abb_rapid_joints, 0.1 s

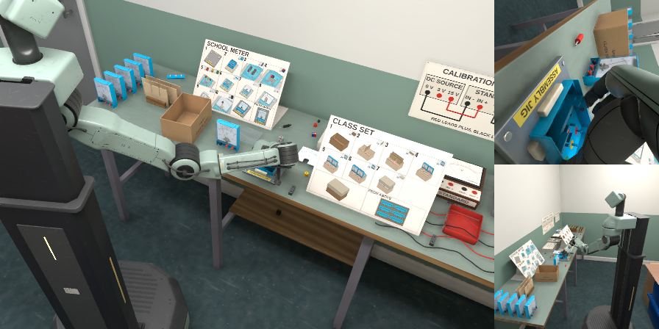R joints 78 49 47 53 -106 -148, 396 -596 833, 60 -24 -76, 38 92 0, 61, tips 18 2 149, 18 110 150, 8 54 76, -14 51 68. Torso joints 539. Base. Camera -829 -600 1947, 73 5 -68, 9 -100 2
MoveAbsJ [77.6,49.2,47.5,53.1,-105.7,-147.9], vmax, fine, tool0;
g_MoveTo 61.0;
Set_thumb [18.1,1.7,149.0];
Set_index [17.9,109.9,149.9];
Set_middle [8.1,53.7,75.9];
Set_ring [-13.5,51.4,67.6];
Set_torso [539.2];
Set_base [0.0,0.0,0.0];

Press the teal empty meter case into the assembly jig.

MoveAbsJ [77.3,49.8,46.4,52.6,-105.9,-148.1], vmax, fine, tool0;
g_MoveTo 45.8;
Set_thumb [19.4,30.8,148.1];
Set_index [21.2,79.6,148.5];
Set_middle [8.0,52.9,76.6];
Set_ring [-13.5,50.5,68.1];
